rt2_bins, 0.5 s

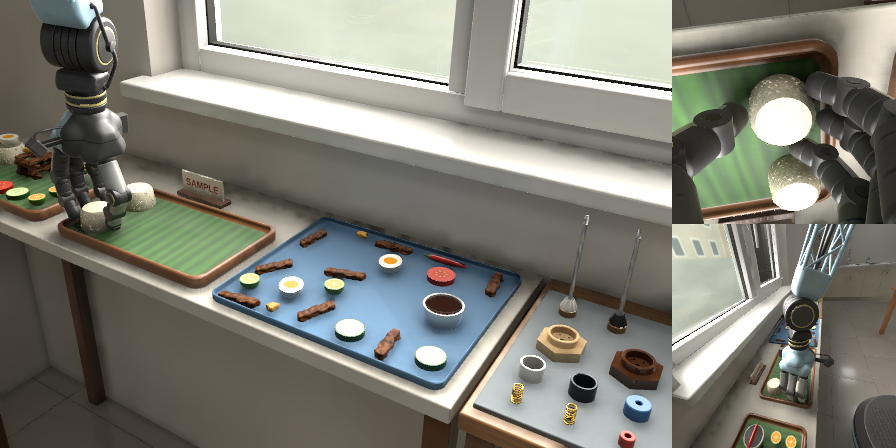R 666 112 845, 3 10 -99, 25 96 10, 57, tips 0 -42 176, 30 25 178, 0 38 178, -30 16 179. Camera -68 -688 1336, 80 39 -45, 45 -89 2

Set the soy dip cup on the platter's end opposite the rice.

0 129 85 158 127 129 134 123 128 122 128 128 141 128 128 133 128 128 147 128
